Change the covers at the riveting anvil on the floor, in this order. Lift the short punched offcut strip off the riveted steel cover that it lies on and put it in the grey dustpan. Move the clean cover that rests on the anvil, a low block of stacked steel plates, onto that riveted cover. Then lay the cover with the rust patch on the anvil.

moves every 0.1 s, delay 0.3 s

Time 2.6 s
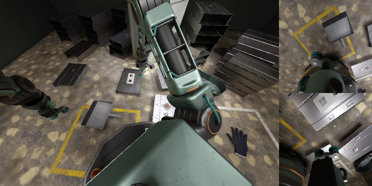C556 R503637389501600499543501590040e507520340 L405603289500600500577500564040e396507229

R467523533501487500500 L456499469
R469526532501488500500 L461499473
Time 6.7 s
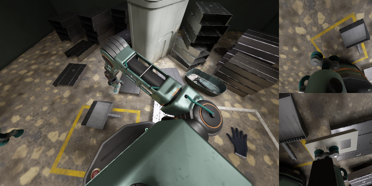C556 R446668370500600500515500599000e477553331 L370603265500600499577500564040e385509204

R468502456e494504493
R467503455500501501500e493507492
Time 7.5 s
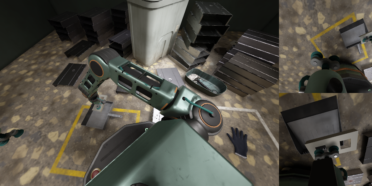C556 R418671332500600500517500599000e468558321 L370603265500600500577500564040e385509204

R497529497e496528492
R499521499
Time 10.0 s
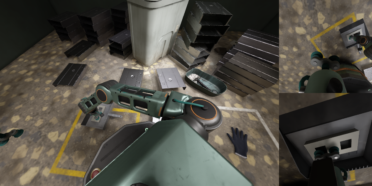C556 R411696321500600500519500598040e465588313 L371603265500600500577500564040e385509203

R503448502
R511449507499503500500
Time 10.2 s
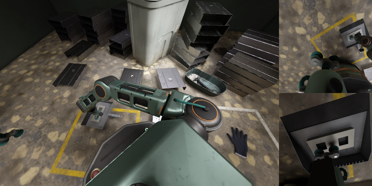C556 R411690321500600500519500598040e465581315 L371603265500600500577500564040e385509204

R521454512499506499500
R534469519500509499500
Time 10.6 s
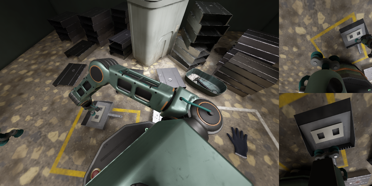C556 R413669322499600501520500598040e468561321 L370603265500600500577500564040e385509204

R549498528500513499500e533489533
R549500528500513498500e533490529
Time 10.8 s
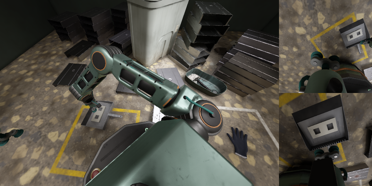C556 R420662326500600501526499596040e472552326 L370603265500600500577500564040e385509204

R548500528501513498500e533492526
R548500528501513499500
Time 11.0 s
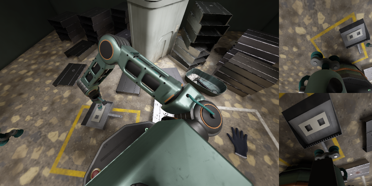C556 R430661332500600501535499594040e479549333 L370603265500600500577500564040e385509204

R548500528500513499500
R549500528500513498500
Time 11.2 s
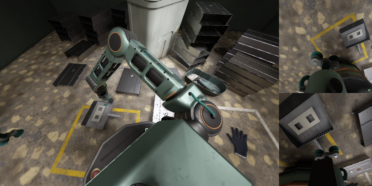C556 R441661338501600501544498590040e487547340 L370603265500600500577500564040e385509204

R549500527500512498500
R548500528501512499500
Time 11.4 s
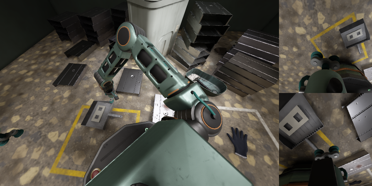C556 R451660344502600502553497585040e494545346 L370603265500600500577500564040e385509204

R548500528501513499500
R549500528500513499500e539499514
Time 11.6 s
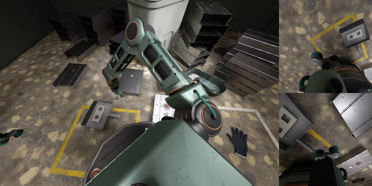C556 R461660351503600502561497579040e502544350 L370603265500600500577500564040e385509204

R549500528500513499500e541500513
R548500527500513498500e540500510
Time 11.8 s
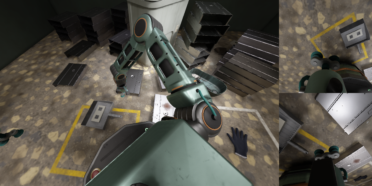C556 R472660357504600502568496574040e510542354 L370603265500600500577500564040e385509204

R548500527500513498500
R548500528501512499500
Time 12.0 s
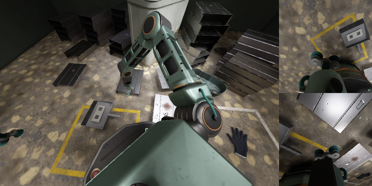C556 R482660363505600502575495567040e519542357 L370603265500600500577500564040e385509204

R549500528501512499500
R549500528500513499500
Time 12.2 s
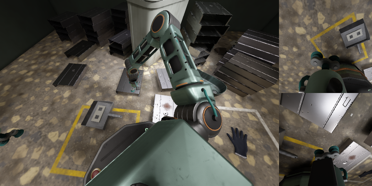C556 R492661369506600501581495559040e528542359 L370603265500600500577500564040e385509204

R548499528500513498500
R548500527500513498500
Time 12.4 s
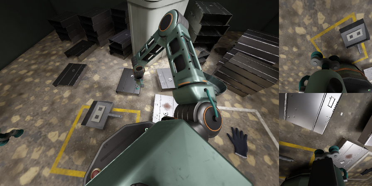C556 R503661375506600501586494551040e536542361 L370603265500600500577500564040e385509204

R548500527500513499500e531507500
R548500528500513499500e530508499
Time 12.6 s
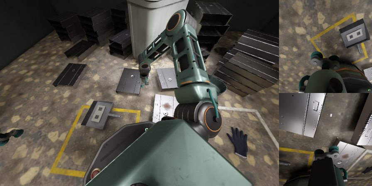C556 R513661381507600500590493543040e544542361 L370603265500600500577500564040e385509204

R548499528500512499500e525508499
R548499528500512498500e521507498
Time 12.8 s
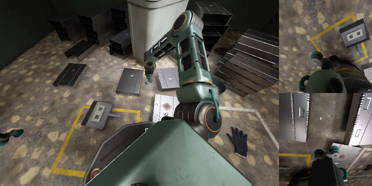C556 R523660387508600499594492534040e550543361 L370603265500600500577500564040e385509204

R548499527501512498500
R548500527500513499500
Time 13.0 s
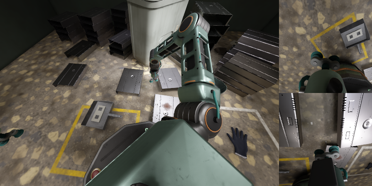C556 R534661393509600498597492524040e557545361 L370603265500600500577500564040e385509204

R548500528500513499500
R547500527500512498500
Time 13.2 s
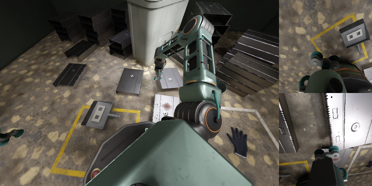C556 R544661400509600497598491515040e562547361 L370603265500600500577500564040e385509204

R545502526500512498500
R537510521500510499500
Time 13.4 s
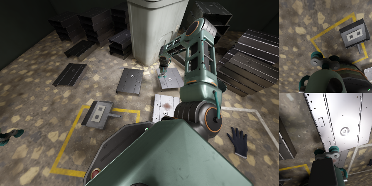C556 R554660406510599496599490506040e565549361 L370603265500600500577500564040e385509204

R526519515501507499500
R514521509
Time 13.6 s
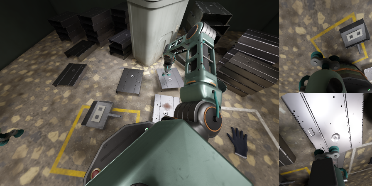C556 R565661412510599495599489497040e567553361 L370603265500600500577500564040e385509204

R506519504500501500500
R501511501
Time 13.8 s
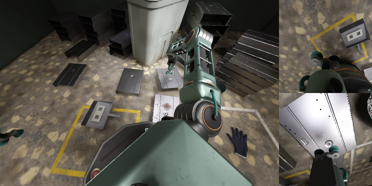C556 R573662417511599493599489488040e567558362 L370603265500600500577500564040e385509204

R500504500
R500500500501500500500
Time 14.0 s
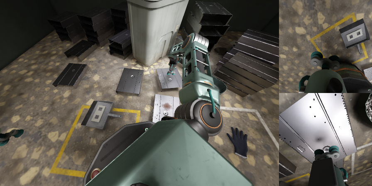C556 R577667419511599493598488485040e566564363 L370603265500600500577500564040e385509203

R500500500
hold
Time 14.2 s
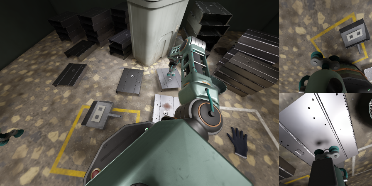C556 R577670419511599493598488485040e565567363 L370603265500600499577500564040e385509203

hold
hold
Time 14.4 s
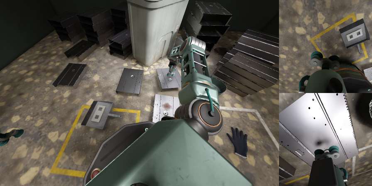C556 R577670419511599493598488485040e566567364 L370603265500600500577500564040e385509204

R500507500500500500460
R499514501
R499518501
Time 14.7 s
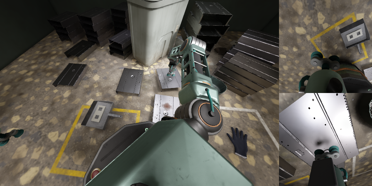C556 R577670419511599494598488485040e566566363 L370603265500600500577500564040e385509204

R500516501
R501512500
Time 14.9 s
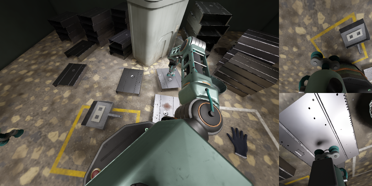C556 R577671419511599494598488485040e565567364 L370603265500600500577500564040e385509204

R500509500
R500506500500501500500
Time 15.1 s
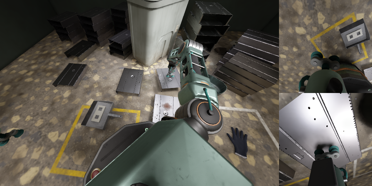C556 R577675419511599493598488485000e564571364 L370603265500600500577500564040e385509204

hold
hold
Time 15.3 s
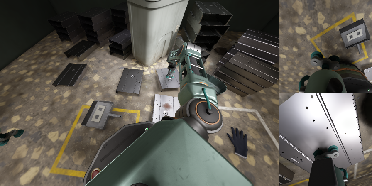C556 R577678420510599493598489485000e564574364 L370603265500600500577500564040e385509204

R500500500501500501500
R500494500
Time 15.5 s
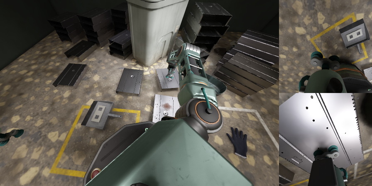C556 R577678420511599493598488485000e564574365 L371604265500600500577500564040e385510204

R500484500
R500473500502500501500
